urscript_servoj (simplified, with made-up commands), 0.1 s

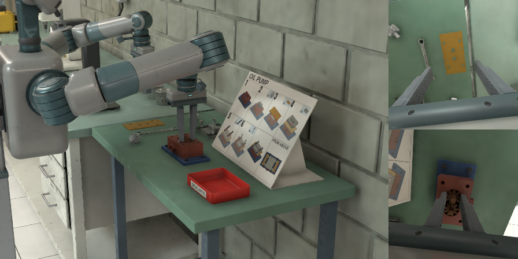R joints 107 15 -110 103 -76 71 -9, 551 -5 73, 0 0 -100, -100 -3 0, 31. L joints 91 63 -75 109 96 -105 -131, 539 392 157, 0 0 -100, -3 100 0, 96. Torso joints 647. Camera -258 -1834 756, 40 86 -31, 91 -42 0
right: servoj([1.8762, 0.2655, -1.9217, 1.7984, -1.3344, 1.2479, -0.1573])
right: rq_move(194)
left: servoj([1.5958, 1.1003, -1.3157, 1.9095, 1.6750, -1.8269, -2.2885])
left: rq_move(64)
set_torso([0.647])

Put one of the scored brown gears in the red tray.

right: servoj([1.8748, 0.2645, -1.9220, 1.7949, -1.3333, 1.2491, -0.1600])
right: rq_move(255)
